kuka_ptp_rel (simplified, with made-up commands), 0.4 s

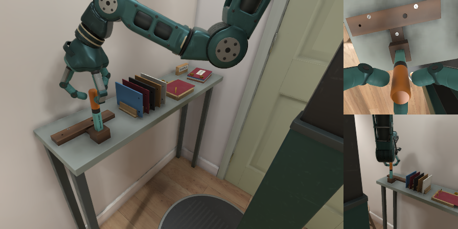R joints -43 8 103 9 -72 166, 364 288 141, 0 0 -100, -54 -84 0, 32, tips 0 -24 135, 21 12 136, -21 12 136. Torso joints 830. Base. Camera -99 470 412, 56 -61 -55, -70 -71 8

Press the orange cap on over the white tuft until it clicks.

PTP_REL {A1 -0.01, A2 0.72, A3 2.96, A4 -0.17, A5 -3.63, A6 0.62}
GRIP(49.1)
SET_thumb({thumb_x 0.0, thumb_y -7.8, thumb_z 0.8})
SET_index({index_x 6.8, index_y 4.1, index_z 0.5})
SET_middle({middle_x -6.8, middle_y 4.0, middle_z 1.5})
